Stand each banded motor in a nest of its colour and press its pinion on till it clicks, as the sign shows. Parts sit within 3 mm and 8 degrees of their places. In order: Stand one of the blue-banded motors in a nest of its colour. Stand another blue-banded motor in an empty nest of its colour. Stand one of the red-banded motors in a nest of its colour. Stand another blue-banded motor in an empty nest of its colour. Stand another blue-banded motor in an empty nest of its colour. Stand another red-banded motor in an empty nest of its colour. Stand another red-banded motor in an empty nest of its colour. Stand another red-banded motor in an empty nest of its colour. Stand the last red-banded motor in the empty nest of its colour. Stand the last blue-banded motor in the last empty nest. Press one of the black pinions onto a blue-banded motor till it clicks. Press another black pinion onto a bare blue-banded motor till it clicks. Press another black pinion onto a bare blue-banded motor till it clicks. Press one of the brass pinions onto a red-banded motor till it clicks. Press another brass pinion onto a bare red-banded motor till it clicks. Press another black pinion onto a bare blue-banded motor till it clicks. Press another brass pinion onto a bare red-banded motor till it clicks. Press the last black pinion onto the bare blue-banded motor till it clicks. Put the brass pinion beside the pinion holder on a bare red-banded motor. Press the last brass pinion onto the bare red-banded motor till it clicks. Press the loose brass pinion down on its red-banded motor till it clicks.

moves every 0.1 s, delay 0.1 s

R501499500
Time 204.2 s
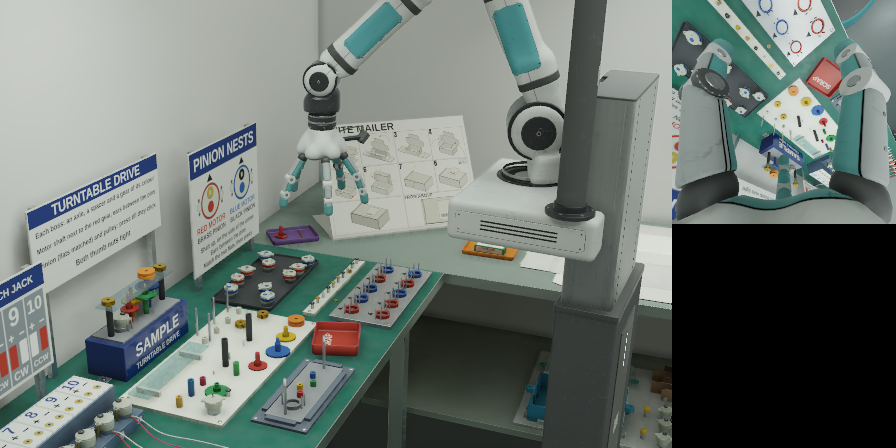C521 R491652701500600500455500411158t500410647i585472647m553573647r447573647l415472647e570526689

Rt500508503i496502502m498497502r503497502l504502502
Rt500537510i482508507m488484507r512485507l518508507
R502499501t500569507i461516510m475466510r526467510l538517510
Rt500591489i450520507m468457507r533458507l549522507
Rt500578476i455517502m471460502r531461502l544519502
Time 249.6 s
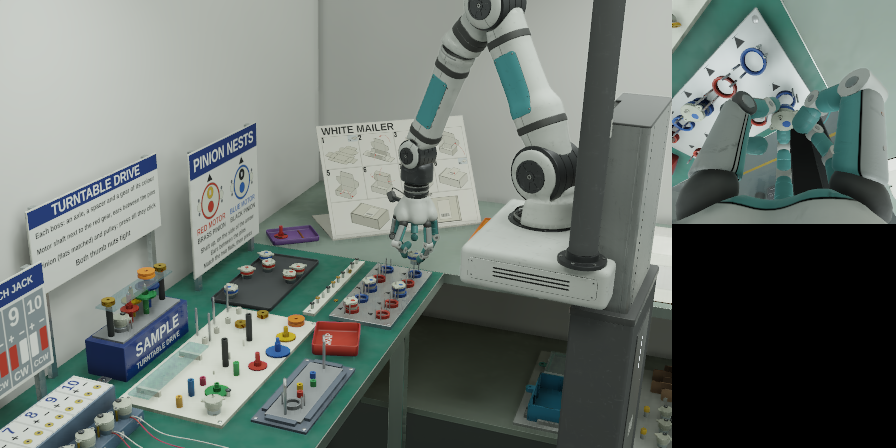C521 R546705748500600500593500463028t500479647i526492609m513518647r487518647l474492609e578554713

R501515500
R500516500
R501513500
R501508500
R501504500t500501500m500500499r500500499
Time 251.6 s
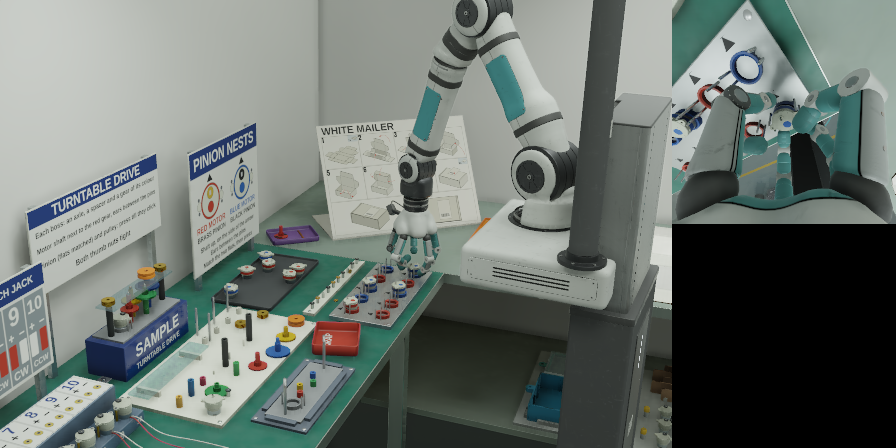C521 R546712748500600500593500463041t500472647i526492609m517523647r483523646l474492609e574557717

R496472498500497500500
R488463496501493499500
R473465493501489498500
R458473490501485497500
R449484487501483497500
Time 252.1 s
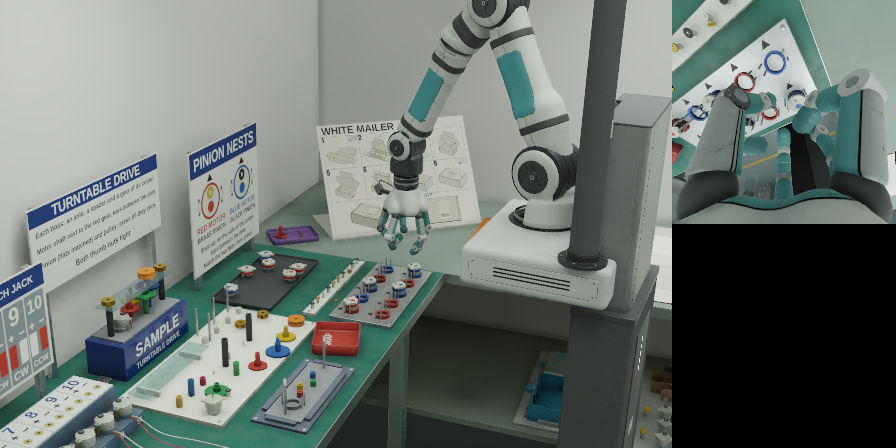C521 R535697745503600502597498478041t500472647i526492609m517523647r483523646l474492609e578551706

R446492486502483497500
R446498486502484497500
R445499486502484498500
R446499486502484498500
R446499486503483498500
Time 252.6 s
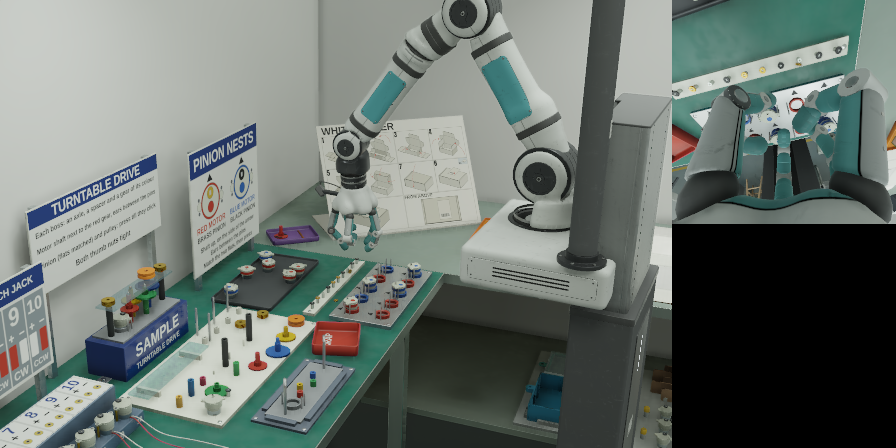C521 R505695738507599508599492508041t500472647i526492609m517523647r483523646l474492609e563557703

R446499486503483499500
R446499486503483499500
R446499486503483499500
R446500486503484499500
R447500486503484500500
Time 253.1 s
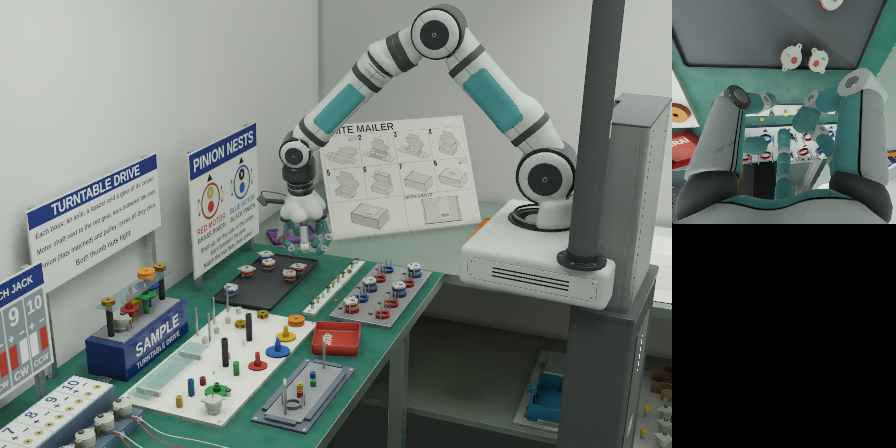C521 R476695730507598516592487537041t500472647i526492609m517523647r483523646l474492609e547568699

R447499486503485500500
R447499486502489500500
R447501487501493500500
R450508488
R456515489500499501500
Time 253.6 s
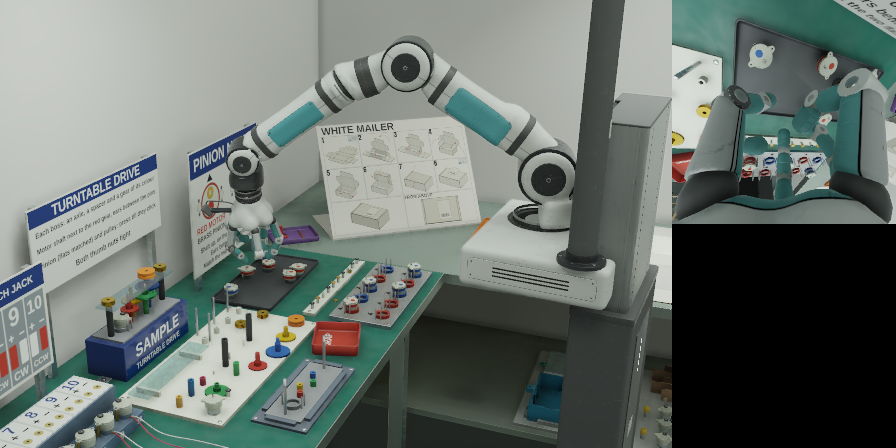C521 R447696722505598520584485552041t500472647i526492609m517523647r483523646l474492609e532585695

R470521493
R484523496
R495519499
R500512500
hold
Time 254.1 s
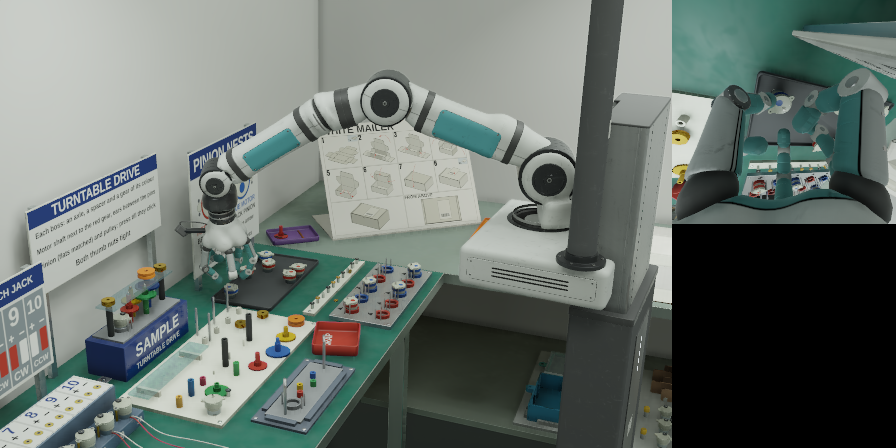C521 R438707719505598520584485553041t500472647i526492609m517523647r483523646l474492609e525598694

R501500501
hold
hold
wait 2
R502507501500501500500
R502515501500502500500
